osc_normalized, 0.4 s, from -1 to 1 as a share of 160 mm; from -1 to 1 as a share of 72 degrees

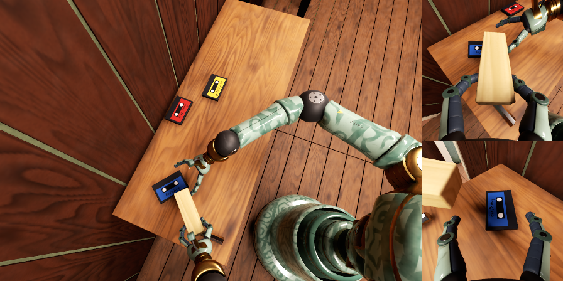R 580 26 67, 49 67 -56, 81 -59 0, 83, tips 0 -48 97, 0 47 97. L 503 130 121, 54 -54 -65, -71 -71 0, 33, tips 0 25 96, 0 -19 96. Camera 448 114 730, 15 -32 -93, -93 -38 -2

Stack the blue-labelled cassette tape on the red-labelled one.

[0.130, 0.076, 0.000, 0.000, 0.000, 0.000, -0.69, 0.000, 0.056, 0.016, 0.000, -0.093, 0.012, -0.345, 0.124, 0.087, -0.008, 0.000, 0.001, 0.55, 0.000, 0.000, 0.000, 0.000, 0.000, 0.000]
